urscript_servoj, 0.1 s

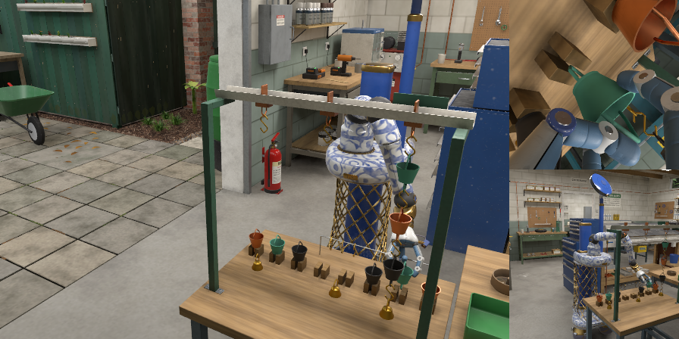R joints -25 71 20 102 34 -46 -29, 541 334 97, 69 21 -70, 66 21 72, 48, tips 0 28 102, 31 14 149, -31 14 149. Torso joints 571. Base. Camera 1788 507 910, -80 -47 -37, -51 86 0
servoj([-0.4362, 1.2371, 0.3530, 1.7816, 0.5916, -0.8085, -0.5140])
rq_move(168)
set_thumb([0.000, 0.028, 0.102])
set_index([0.031, 0.014, 0.149])
set_middle([-0.031, 0.014, 0.149])
set_torso([0.571])
set_base([0.000, 0.000, 0.0000])

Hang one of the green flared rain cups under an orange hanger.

servoj([-0.3702, 1.1519, 0.3738, 1.8975, 0.4474, -0.7879, -0.5279])
rq_move(195)
set_index([0.017, 0.012, 0.145])
set_middle([-0.016, 0.011, 0.145])
set_base([0.000, 0.000, -0.0001])
